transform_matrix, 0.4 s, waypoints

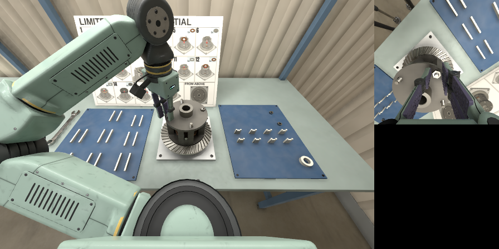R 531 69 162, 0 0 -100, 65 76 0, 24. Base. Head 0 50. Camera 233 0 459, 64 0 -77, 0 -100 0
matrix: -0.756 0.654 0.002 0.531 0.654 0.756 0.001 0.069 -0.001 0.002 -1.000 0.162; gripper: 0.024
base: 0.000 0.000 0.000
head: 0.001 0.873

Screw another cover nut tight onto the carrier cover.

matrix: -0.762 0.647 0.002 0.531 0.647 0.762 0.001 0.059 -0.001 0.002 -1.000 0.192; gripper: 0.028
head: -0.004 0.871
